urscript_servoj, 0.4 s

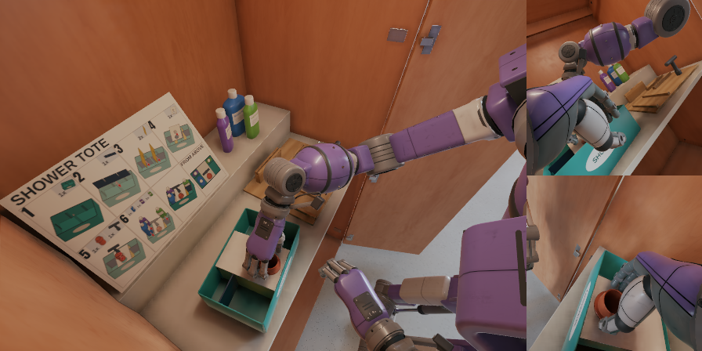R joints 60 4 -55 89 55 -76 -27, 401 146 118, -4 0 -100, 4 100 0, 56, tips 15 11 125, 21 82 126, 4 82 125, -13 82 122. L joints -36 12 5 141 -104 31 110, 248 110 127, 48 -34 -81, -66 47 -59, 26, tips 15 -27 124, 21 -68 125, 4 -67 125, -13 -67 122. Torso joints 483. Base. Camera 257 346 697, 39 -55 -74, -86 -51 -7
servoj([1.0396, 0.0750, -0.9632, 1.5584, 0.9592, -1.3283, -0.4654]) # right
rq_move(107) # right
set_thumb([0.015, 0.011, 0.125]) # right
set_index([0.021, 0.082, 0.126]) # right
set_middle([0.004, 0.082, 0.125]) # right
set_ring([-0.013, 0.082, 0.122]) # right
servoj([-0.6356, 0.2154, 0.0953, 2.4572, -1.8177, 0.5412, 1.9179]) # left
rq_move(186) # left
set_thumb([0.015, -0.027, 0.124]) # left
set_index([0.021, -0.068, 0.125]) # left
set_middle([0.004, -0.067, 0.125]) # left
set_ring([-0.013, -0.067, 0.122]) # left
set_torso([0.483])
set_base([0.000, 0.000, 0.0000])

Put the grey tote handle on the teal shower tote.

servoj([1.0917, 0.0686, -0.9358, 1.6198, 0.9856, -1.4075, -0.4015]) # right
rq_move(139) # right
set_thumb([0.015, 0.018, 0.125]) # right
set_index([0.021, 0.077, 0.126]) # right
set_middle([0.004, 0.077, 0.125]) # right
set_ring([-0.013, 0.076, 0.122]) # right
set_thumb([0.015, -0.026, 0.124]) # left
set_middle([0.004, -0.068, 0.125]) # left
set_base([0.000, 0.000, 0.0001])
